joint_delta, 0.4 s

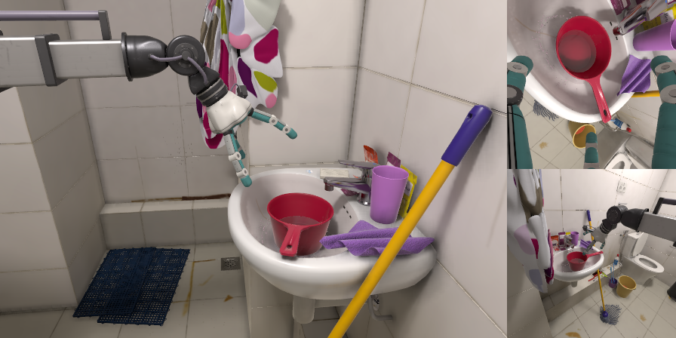R joints 37 70 95 -4 -56 68, 632 -459 1003, 40 -38 -83, -30 -91 27, 142, tips 0 -82 147, 71 41 147, -71 41 147. Torso joints 728. Camera 108 -881 1265, 70 59 -40, 64 -77 -1

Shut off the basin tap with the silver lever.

done
